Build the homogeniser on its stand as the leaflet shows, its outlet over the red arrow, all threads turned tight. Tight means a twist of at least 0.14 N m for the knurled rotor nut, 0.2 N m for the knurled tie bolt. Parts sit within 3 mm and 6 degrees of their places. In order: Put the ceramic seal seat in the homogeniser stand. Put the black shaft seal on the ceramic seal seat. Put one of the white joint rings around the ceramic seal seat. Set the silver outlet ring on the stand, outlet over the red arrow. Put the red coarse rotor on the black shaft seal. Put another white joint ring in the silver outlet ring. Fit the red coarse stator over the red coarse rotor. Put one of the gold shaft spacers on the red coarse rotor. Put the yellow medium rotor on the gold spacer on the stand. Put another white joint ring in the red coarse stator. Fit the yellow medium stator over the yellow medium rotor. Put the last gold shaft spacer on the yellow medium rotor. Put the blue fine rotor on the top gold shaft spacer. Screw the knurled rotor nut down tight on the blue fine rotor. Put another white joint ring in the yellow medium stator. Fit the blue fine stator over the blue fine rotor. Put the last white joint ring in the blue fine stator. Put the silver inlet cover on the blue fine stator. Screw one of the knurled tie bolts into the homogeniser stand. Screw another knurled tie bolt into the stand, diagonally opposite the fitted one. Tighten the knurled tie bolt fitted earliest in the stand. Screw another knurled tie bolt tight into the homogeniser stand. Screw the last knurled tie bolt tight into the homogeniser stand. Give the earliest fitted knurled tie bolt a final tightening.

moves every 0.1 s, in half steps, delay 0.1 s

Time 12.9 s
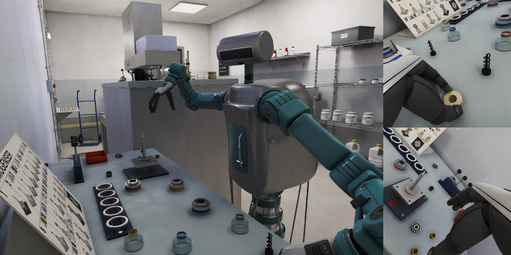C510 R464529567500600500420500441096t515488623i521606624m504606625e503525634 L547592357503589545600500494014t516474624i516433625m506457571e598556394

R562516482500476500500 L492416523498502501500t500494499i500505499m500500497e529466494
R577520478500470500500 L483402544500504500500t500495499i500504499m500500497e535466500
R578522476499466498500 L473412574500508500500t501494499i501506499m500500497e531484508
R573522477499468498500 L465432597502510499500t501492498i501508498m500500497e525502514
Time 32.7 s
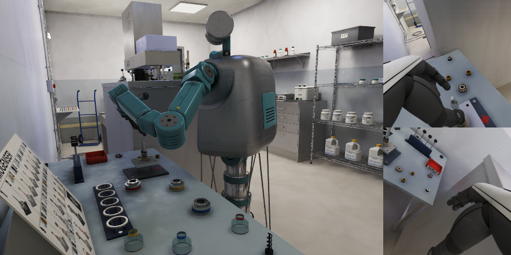C510 R514508638500600500402500480096t515488623i521606624m504606625e588500676 L445546519540589520544500410030t515484624i516422625m506457574e482533443

L475492457500466500500
L463520438500452500500
L455542421500440500500
L450560410500432500500
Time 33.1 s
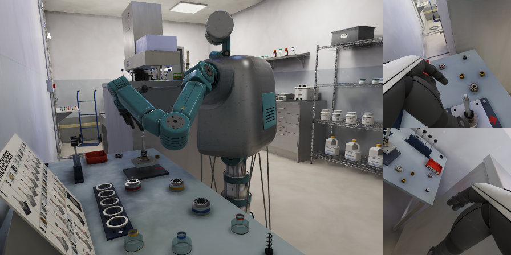C510 R514508638500600500402500480096t515488623i521606624m504606625e588500676 L440543511535589528564500423050t515498624i516408626m506457574e488535442

L446572407500428500500
L447580409500428500500
L450584412498430501500
L451588416498434501500
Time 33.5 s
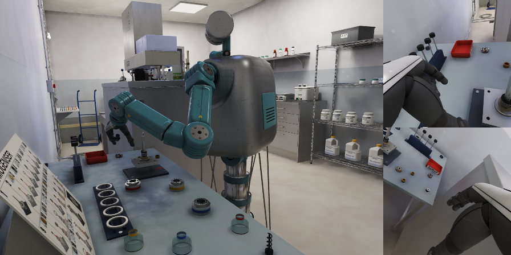C510 R514508638500600500402500480096t515488623i521606624m504606625e588500676 L427559491515589544595499469051t515498624i516408626m506457574e508545447

L455592423499438502500
L460596432499444502500
L469586449498456501500
L481570470498474501500
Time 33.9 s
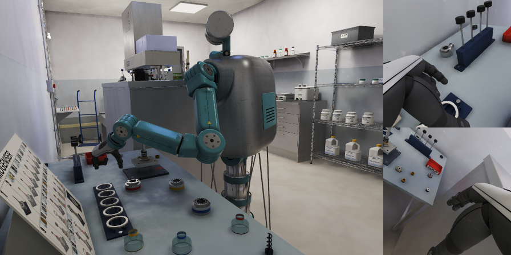C510 R514508638500600500402500480096t515488623i521606624m504606625e588500676 L418575477497589546600500507051t515498624i516408625m506457574e514551454

L490546486498488501500
hold
L498506501498498501500
L500500500
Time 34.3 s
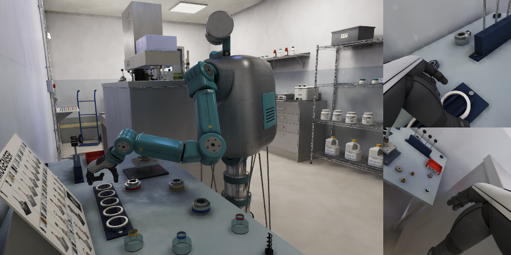C510 R514508638500600500402500480096t515488623i521606624m504606625e588500676 L415585473492589545598499519051t515498624i516408625m506457574e514554458

L500500500
L500502500t500496500i500503500
L500510500t500494500i500505500
L500520500t500494500
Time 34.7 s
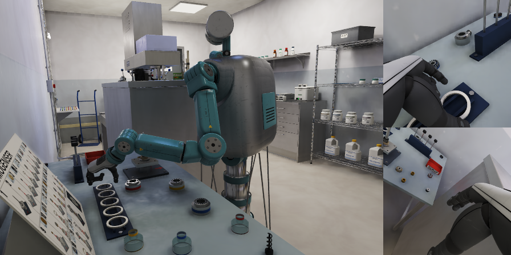C510 R514508638500600500402500480096t515488623i521606624m504606625e588500676 L415585473491589545598500519050t515498624i516408625m506457574e515554458

L502522501t500499500i500501500
L502518501t500495500i500505500m500500499
L501512502t500498500i500502500m500499500
L500504500501500502500t500492500i500507500
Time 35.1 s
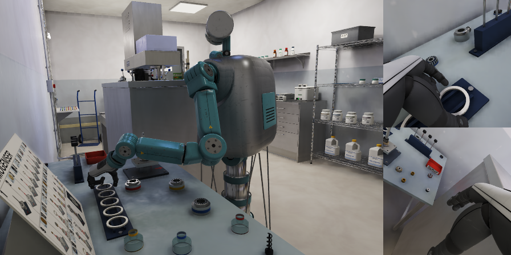C510 R514508638500600500402500480096t515488623i521606624m504606625e588500676 L415589473491589544598500519043t515493624i516413626m506457574e515555459

L500500500t500489500i499511500m500500501
Lt500498500i500503500
Lt500496500i500505500m500500498
Lt501491499i501509499m500500497
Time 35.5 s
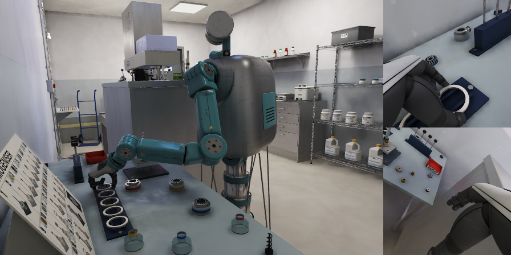C510 R514508638500600500402500480096t515488623i521606624m504606625e588500676 L415590473491589545598501519035t515487624i515419626m506456574e516555460

Lm500500497
L500496500t501488499i501511499m500500497
L501472502m500500497
L504444505498504501500t500489499m500500497
L511414518500514500500m500500497
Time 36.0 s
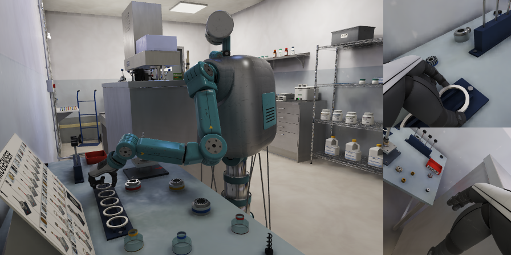C510 R514508638500600500402500480096t515488623i521606624m504606625e588500676 L415588473491589545598500519033t515486624i515420626m506456570e515554459

L519396532500528500500
L527392551499542498500m500500497
L535398563499552498500
L542406575502560499500m500500497
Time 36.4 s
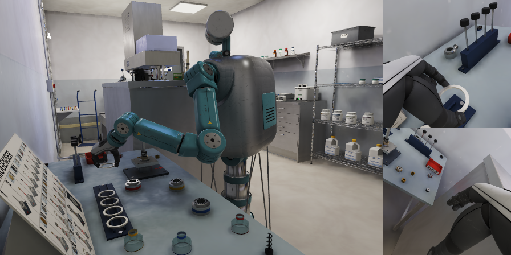C510 R514508638500600500402500480096t515488623i521606624m504606625e588500676 L419568479499589545600501502033t515486624i515420626m506456567e513548451

L546412582502566499500
L550420588501570498500
L551428592501572498500m500499498
L552440593502574499500
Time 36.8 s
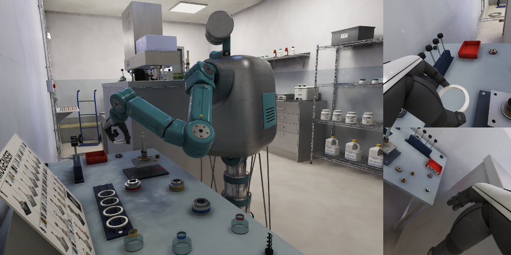C510 R514508638500600500402500480096t515488623i521606624m504606625e588500676 L431548498521589539588500452033t515486624i515420626m506456564e498538442

L553454591502574499500
L548476580501564498500
L537496564501550498500
L525516545502534499500
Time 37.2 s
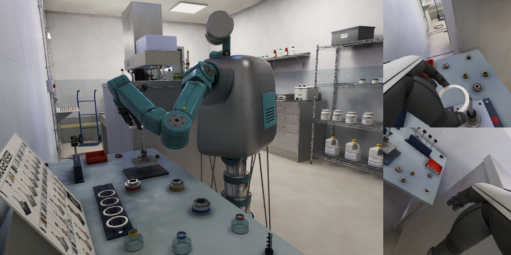C510 R514508638500600500402500480096t515488623i521606624m504606625e588500676 L442540515538589524556499417033t515486624i515420626m506455562e483531441

L513528525502520499500
L505522511502510499500
hold
hold
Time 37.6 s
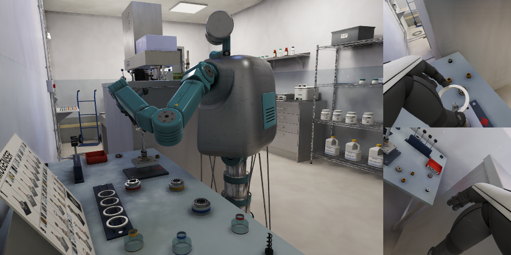C510 R514508638500600500402500480096t515488623i521606624m504606625e588500676 L445544519541589520544499410033t515486624i515420626m506455562e481531442

hold
L500528500
L500558500
L500584500
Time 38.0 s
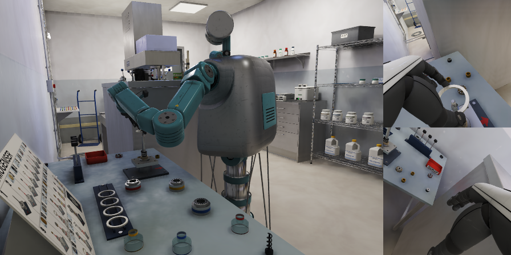C510 R514508638500600500402500480096t515488623i521606624m504606625e588500676 L445550520541589520544500410033t515486624i515420626m506455562e483533442

L500598500
L500602500
L500596500
L500574500
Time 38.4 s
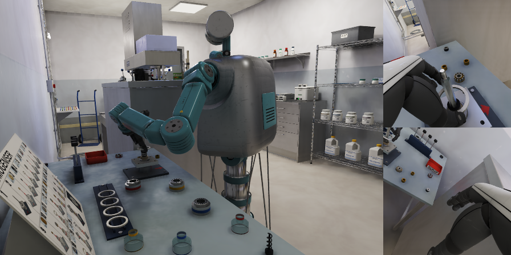C510 R514508638500600500402500480096t515488623i521606624m504606625e588500676 L445570520541589520544500410033t515486624i515420626m506455562e490539445

L501548502
L500522500501500502500
L500508500
L500502500
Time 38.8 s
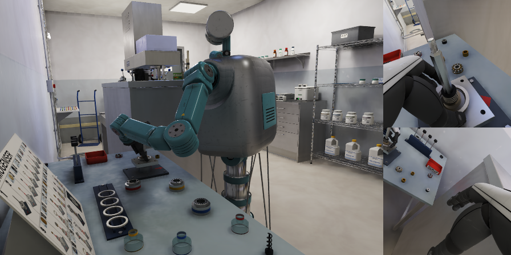C510 R514508638500600500402500480096t515488623i521606624m504606625e588500676 L445577520541589520544500410033t516486624i515420626m506455562e491541446

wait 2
Lt499494500i500506500
Lt499500500i500500501
Lt500501500i500499500
Lt500502500i500499500
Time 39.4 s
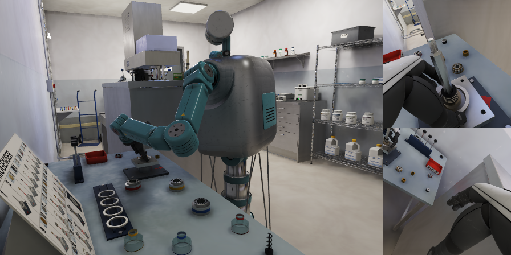C510 R514508638500600500402500480096t515488623i521606624m504606625e588500676 L445577520541589520544500410034t516486625i515419626m506455562e491541446

Lt500502500i500498499
Lt500503500i500497500
Lt499510500i500491500m500501504
Lt499512500m500502507
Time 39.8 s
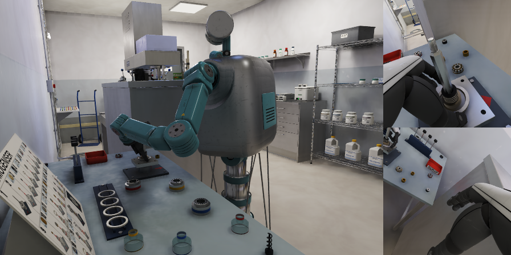C510 R514508638500600500402500480096t515488623i521606624m504606625e588500676 L445577520541589520544500410037t516488625i515417626m506455562e491541446

Lt498512499m500502508
Lt498508499m500500506
L500500500t498503499m500499505
Lt500497500
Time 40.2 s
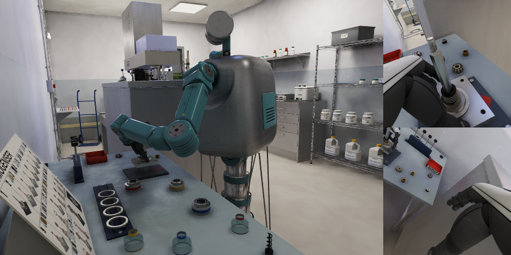C510 R514508638500600500402500480096t515488623i521606624m504606625e588500676 L445577520541589520544500410052t515501624i515409626m506457570e491541446

L500486500i500501500
L500462500t501496501m500500501
L500434500
L500408500t500499500
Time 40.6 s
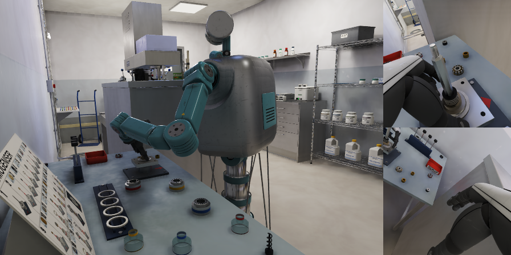C510 R514508638500600500402500480096t515488623i521606624m504606625e588500676 L445572520540589520544501410049t515497624i515410626m506456574e490539445

L500396500
L500394500
L500408500
L500432500
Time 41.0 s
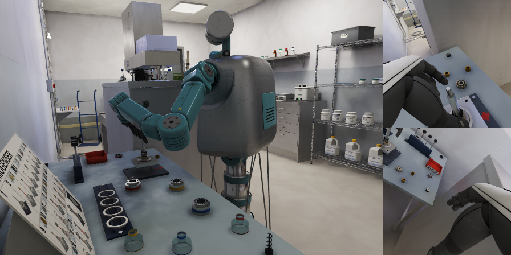C510 R514508638500600500402500480096t515488623i521606624m504606625e588500676 L445550520540589520544500410049t515497624i515410626m506456574e483532442

L500460500
L500484500
L500496500
hold
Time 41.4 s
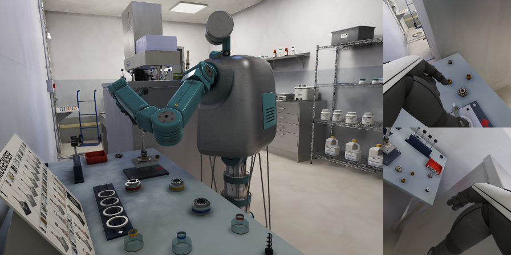C510 R514508638500600500402500480096t515488623i521606624m504606625e588500676 L445543520540589520544500410049t515497624i515410626m506456574e481530442

hold
Li500499500m500500501
Lt500504501i502495500m500499512
Lt500509501i505490500m499486535
Lt500513499i506490499m499456547
Lt500511498i506490498m501443537
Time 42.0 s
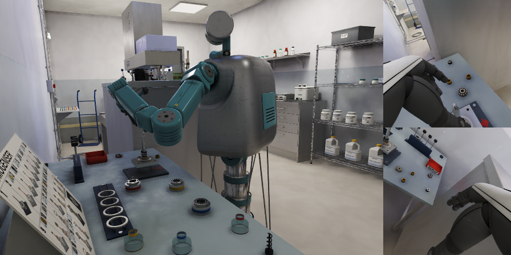C510 R514508638500600500402500480096t515488623i521606624m504606625e588500676 L445543520541589520544500410069t515506625i520401626m505443610e481530442

Lm502457515
Lm501475502
Lm500489500
Lm500494500
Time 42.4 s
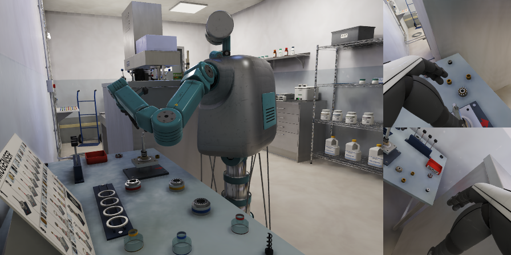C510 R514508638500600500402500480096t515488623i521606624m504606625e588500676 L445543520541589520544500410096t515512623i523395624m506396626e481530442

L494498487500496500500t500495501i501510501m500509499
L487496462500490500500t500489501m500511499
L474496432500484500500t500492501i500508501m500511500
L459498408500478500500t500494500i500504500
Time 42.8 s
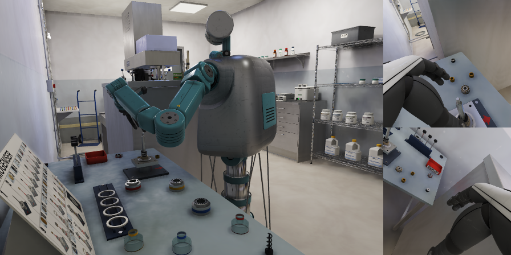C510 R514508638500600500402500480096t515488623i521606624m504606625e588500676 L442542512539589523550501413084t515503624i524404625m506405625e485532441

L443500396499470498500t500498500m500501500
L432502393499466498500t500494501i500505500m500503500
L421506398498464501500t500498500i500501500m500501500
L411510407498460501500m500500501
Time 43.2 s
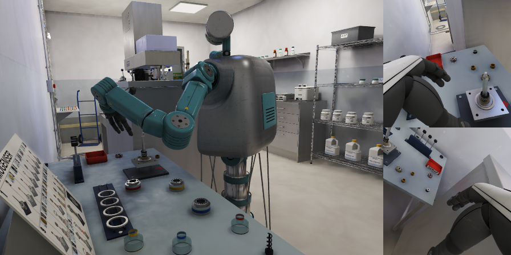C510 R514508638500600500402500480096t515488623i521606624m504606625e588500676 L430543494534589531566501425076t515499625i524408625m506408625e489533441

L401514422498458501500m500499500
L390518436498456501500
L385522454498456501500
L380528472498456501500
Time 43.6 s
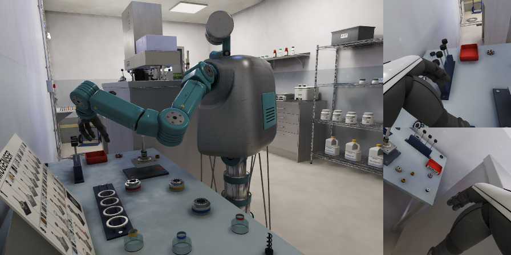C510 R514508638500600500402500480096t515488623i521606624m504606625e588500676 L406546478523588541587500451077t515500624i524408625m506407625e482529441

L378534489496456501500e448472508
L379538505497456503500e445470512
L383542521499460502500e440476523
L387548532499462502500e436486537
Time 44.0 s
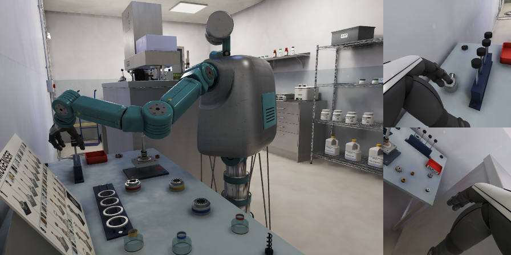C510 R514508638500600500402500480096t515488623i521606624m504606625e588500676 L381554478511589545598499478077t515500624i524408625m506407625e470524444

L391556541499466502500e434500552
L399564547499468502500e435520571
L412572550499474502500
L427582550499478502500
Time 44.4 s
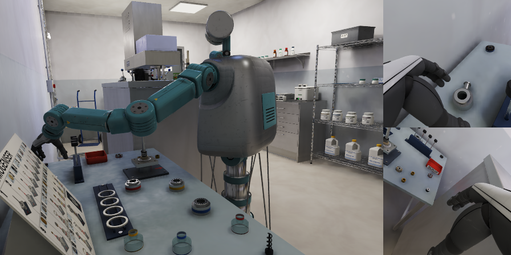C510 R514508638500600500402500480096t515488623i521606624m504606625e588500676 L361567487502589546600498500077t515500624i524408625m506407625e456526458

L449580540499486502500
L472566525499492502500
L489544512
L497520503
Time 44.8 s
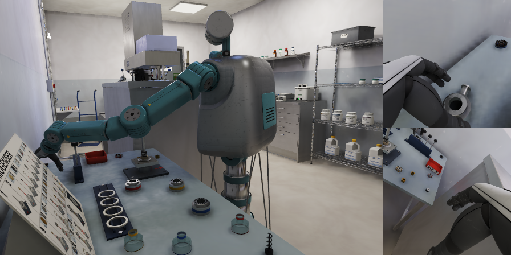C510 R514508638500600500402500480096t515488623i521606624m504606625e588500676 L353581493498589546600499506077t515500624i524408625m506407625e450530470

hold
L498500501
hold
hold
L498518501t500497500i500504500m500503500
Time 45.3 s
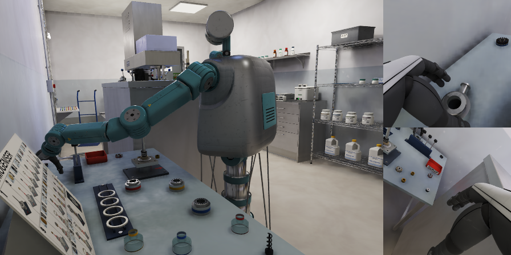C510 R514508638500600500402500480096t515488623i521606624m504606625e588500676 L353582493498589546600499506077t515500624i524408625m506407625e450530471

L496534501499500502500t500496500i500503500m500502500
L496542501t500490501i500506501m500505500
L499536502t500496500i500505500m500504500
L499522502t500492500i500509500m500509500
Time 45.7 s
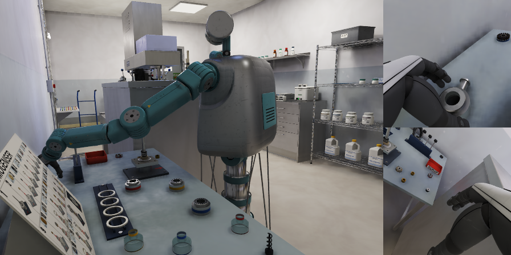C510 R514508638500600500402500480096t515488623i521606624m504606625e588500676 L353588494497589545600500506067t515493625i524412626m506411625e448531475

Lt500491500i500511500m500512500
Lt500490500i500511500m500512500
Lt500496500i500501500m500505500
Lt500495499i499502499m500501499
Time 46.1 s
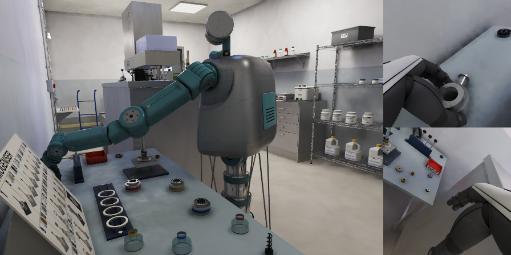C510 R514508638500600500402500480096t515488623i521606624m504606625e588500676 L352590494497589545600500507053t515488625i524421626m506420626e448531476

Lt501486498i499506499m500504498
Lt501480497i499510499m500508498
L499494498
L499470498t501479497i499512499m500511498
L499440498
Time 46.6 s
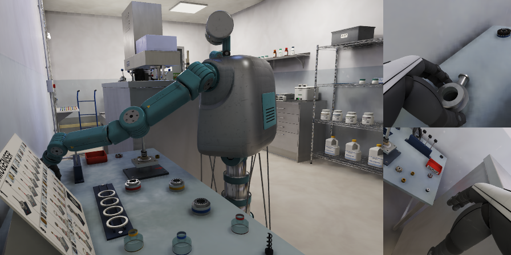C510 R514508638500600500402500480096t515488623i521606624m504606625e588500676 L353590494497589545600500506051t515487624i524421626m506420625e448531476

L502404501500502500500
L507378502500504500500i499511498
L514366504502508499500
L520366505502512499500
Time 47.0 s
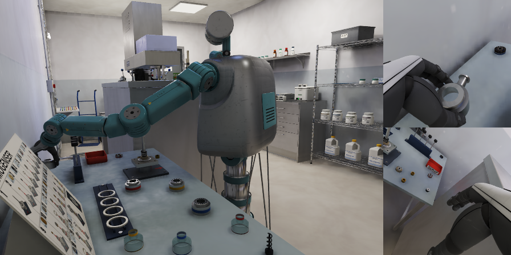C510 R514508638500600500402500480096t515488623i521606624m504606625e588500676 L353569494497590544600500505050t514487624i524422626m506421625e451528467

L529368508502520499500
L541372511502526499500e504450462
L554378516502534499500
L568388520500542500500
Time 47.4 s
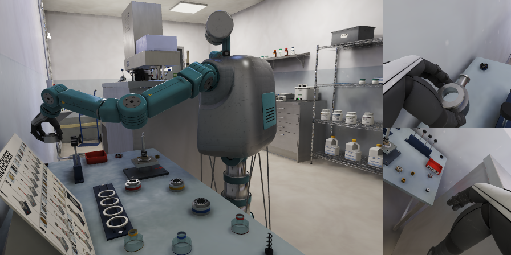C510 R514508638500600500402500480096t515488623i521606624m504606625e588500676 L362540496506589544599500487050t514487624i524422625m506421625e452517457

L584404526502552499500t503479497
L598422530502562499500
L612444535502570499500
L619466539502574499500
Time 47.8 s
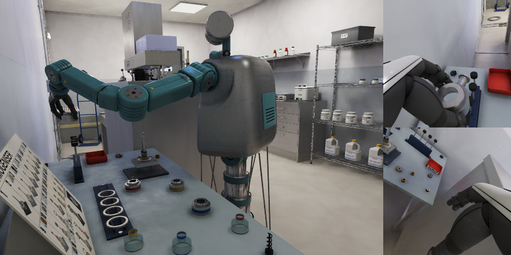C510 R514508638500600500402500480096t515488623i521606624m504606625e588500676 L379525502521590539588500453050t515487624i524422625m506421625e453512453

L624488540501576498500
L624506540501576498500
L624520540501576498500
L622530540501574498500
